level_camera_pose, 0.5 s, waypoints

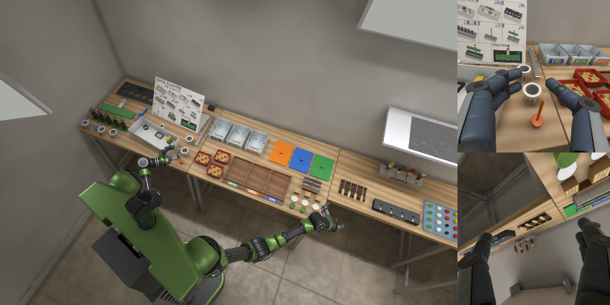R 606 1563 540, 47 64 61, -64 -23 73, 126, tips 0 -75 146, 12 74 147, -12 74 147. L -353 1544 988, 53 25 81, 84 0 -55, 35, tips 0 27 145, 12 -26 146, -12 -25 146. Base. Camera 1694, 0 85 53, 100 0 0
R651891385547564561436477573126t500500500i500500500m500500500 L412886497553525581584500445035t500500500i500500500m500500500 B500500500

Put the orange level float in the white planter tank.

R651891385547565561436477573126 L414886492554521581583500445035i500501500
